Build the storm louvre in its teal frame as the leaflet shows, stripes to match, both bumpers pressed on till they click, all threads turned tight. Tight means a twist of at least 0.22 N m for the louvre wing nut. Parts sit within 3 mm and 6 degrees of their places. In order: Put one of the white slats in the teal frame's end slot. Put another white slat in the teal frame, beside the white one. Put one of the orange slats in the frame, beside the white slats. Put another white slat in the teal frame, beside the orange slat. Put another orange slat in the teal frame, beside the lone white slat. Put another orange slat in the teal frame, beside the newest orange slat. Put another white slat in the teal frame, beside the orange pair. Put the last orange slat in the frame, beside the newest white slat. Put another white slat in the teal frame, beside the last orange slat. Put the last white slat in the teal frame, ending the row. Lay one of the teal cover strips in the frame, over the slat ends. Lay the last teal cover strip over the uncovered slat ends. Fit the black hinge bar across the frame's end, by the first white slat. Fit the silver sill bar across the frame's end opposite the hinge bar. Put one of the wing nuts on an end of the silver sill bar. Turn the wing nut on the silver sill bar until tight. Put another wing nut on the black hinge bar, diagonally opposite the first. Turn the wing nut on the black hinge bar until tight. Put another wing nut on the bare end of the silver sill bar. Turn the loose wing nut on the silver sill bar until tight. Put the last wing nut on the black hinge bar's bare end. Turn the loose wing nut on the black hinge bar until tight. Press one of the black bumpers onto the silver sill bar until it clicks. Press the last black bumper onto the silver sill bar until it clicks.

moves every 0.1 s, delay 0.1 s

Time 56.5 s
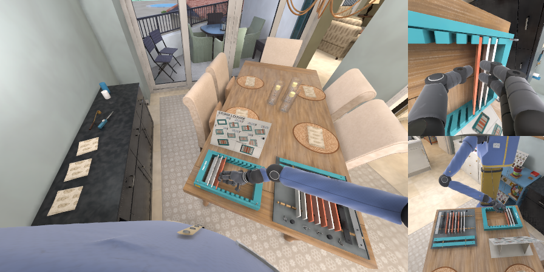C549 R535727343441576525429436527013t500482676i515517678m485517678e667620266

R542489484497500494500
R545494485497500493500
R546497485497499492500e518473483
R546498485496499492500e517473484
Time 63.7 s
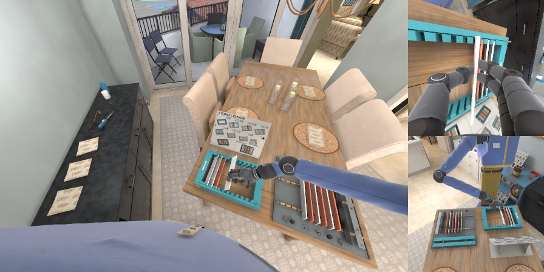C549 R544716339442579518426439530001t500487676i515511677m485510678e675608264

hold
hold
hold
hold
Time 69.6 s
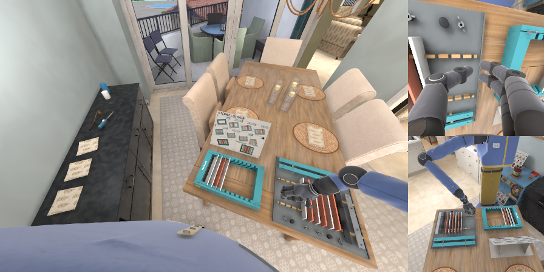C549 R628720312478597509410477536012t500482676i515517678m485517678e693580223

R549498484496500492500
R549499483497500492500
R544501485497500493500
R539507487497500493500e501495493
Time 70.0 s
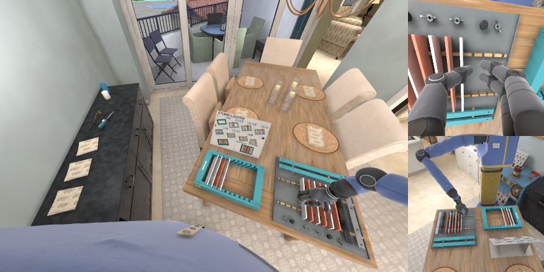C549 R650720305489599504408488537012t500482676i515517678m485517678e694576216

R527513491498500495500e500499500
R514517496499500497500
R503515498
R500507499
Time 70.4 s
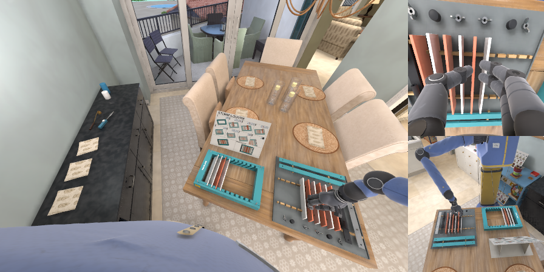C549 R663724301495600501407495537012t500482676i515517678m485517678e694575216

hold
hold
hold
hold
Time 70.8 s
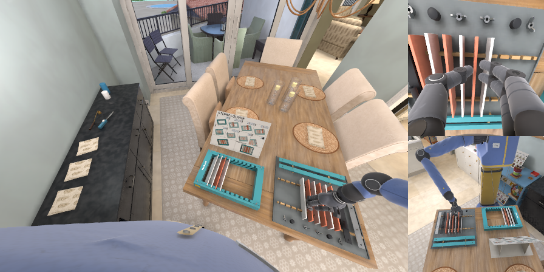C549 R663726300495600501407495537012t500482676i515517678m485517678e694576216

hold
hold
R498505500500500499500
R497511500500500498500
R498513499
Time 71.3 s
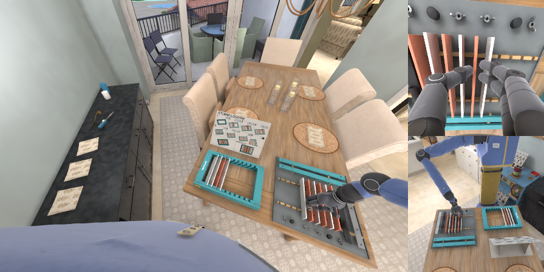C549 R663728301496600501407496537012t500482676i515517678m485517678e694577216

R499511499t500504500i500496500m500496500
R499509499t500505500i500495500
R499506500t500505500i500495500m500495500
Rt500502500i500495500m500495500
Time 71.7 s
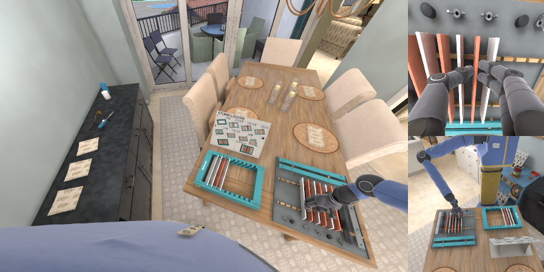C549 R663732300497600501407497537005t500486677i515513678m485513678e693579218

R498501500t500503499i500497499m500498500
Rt500512495i500492496m500493497
Rt500520490i500486493m500487493
Rt500522489i500484493m500485493
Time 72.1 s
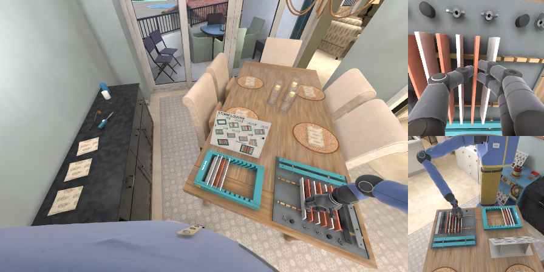C549 R663732300497600501407497537002t500487677i515511678m485511678e693579219

Ri500484493m500485493
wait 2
R498492499
R498481499
R499470499
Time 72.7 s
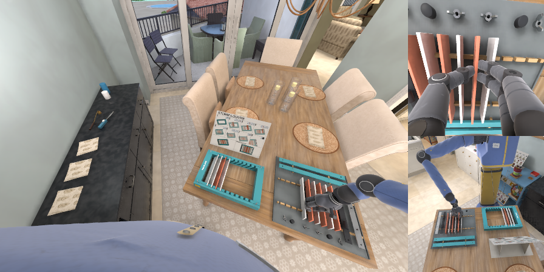C549 R663730300497600501407497537001t500487676i515511678m485511677e693579218

R497463499e503482489
R486464502500500502500
R472469508501500504500
R460482512501500506500
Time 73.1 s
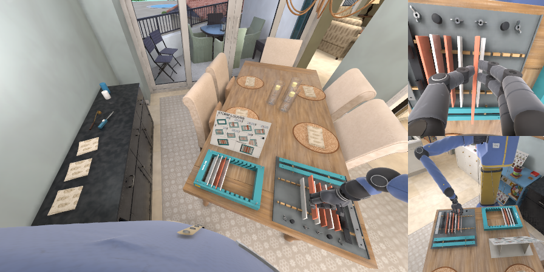C549 R659715301495600502407495537001t500487676i515511678m485511677e694572214

R453494515502500508500
R450500516502500509500e499505515
R449500516502499509500
R449499516503499508500
